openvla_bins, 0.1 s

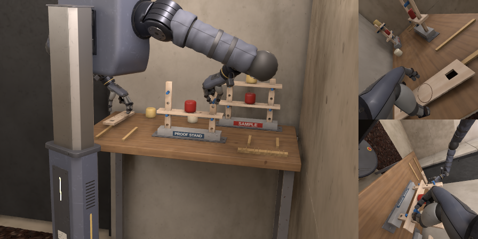R 137 -75 1786, 9 73 67, -97 -9 23, 2, tips 15 33 125, 16 56 126, 6 44 68, -10 42 60, -21 41 54. L -299 -47 2187, -4 96 26, -97 -10 22, 80, tips 15 1 124, 24 -94 125, 7 -94 126, -10 -40 66, -21 -39 60. Base. Camera 585, 3 -97 -26

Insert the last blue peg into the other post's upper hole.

128 125 134 128 128 128 0 128 128 128 128 128 128 128 128 128 128 128 128 128 128 128 128 128 128 128 128 128 213 128 128 128 128 128 128 128 128 128 128 128 128 128 128 128 128 128 128
